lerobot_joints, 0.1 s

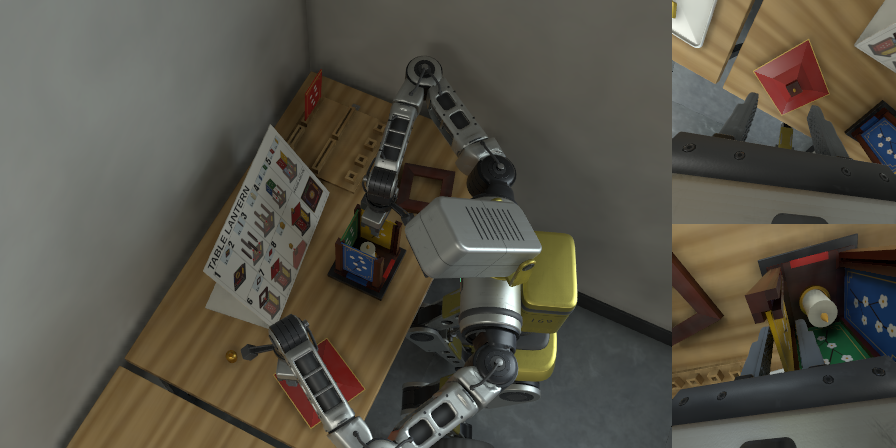R joints 102 59 -104 138 91 -83 -81, 294 -191 128, 0 0 -100, 36 93 0, 28. L joints 98 47 -81 98 -82 104 -128, 450 220 238, 0 0 -100, 0 -100 0, 60. Torso joints 378. Base. Camera 297 698 1856, 5 -45 -89, -100 -10 -1
{"right_j1.pos": 101.6, "right_j2.pos": 59.2, "right_j3.pos": -103.7, "right_j4.pos": 138.3, "right_j5.pos": 91.1, "right_j6.pos": -82.9, "right_j7.pos": -80.5, "right_grip.pos": 26, "left_j1.pos": 97.8, "left_j2.pos": 47.4, "left_j3.pos": -80.6, "left_j4.pos": 98.3, "left_j5.pos": -82.4, "left_j6.pos": 104.1, "left_j7.pos": -127.7, "left_grip.pos": 54, "t1.pos": 377.8, "forward.pos": 0.0, "left.pos": 0.0, "turn_left.pos": 0.0}

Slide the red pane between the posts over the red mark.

{"right_j1.pos": 103.5, "right_j2.pos": 59.4, "right_j3.pos": -101.9, "right_j4.pos": 138.3, "right_j5.pos": 94.3, "right_j6.pos": -84.5, "right_j7.pos": -80.8, "right_grip.pos": 26, "left_j1.pos": 97.8, "left_j2.pos": 47.5, "left_j3.pos": -80.6, "left_j4.pos": 98.4, "left_j5.pos": -82.4, "left_j6.pos": 104.1, "left_j7.pos": -127.7, "left_grip.pos": 54, "t1.pos": 377.9, "forward.pos": -0.1, "left.pos": 0.0, "turn_left.pos": 0.0}
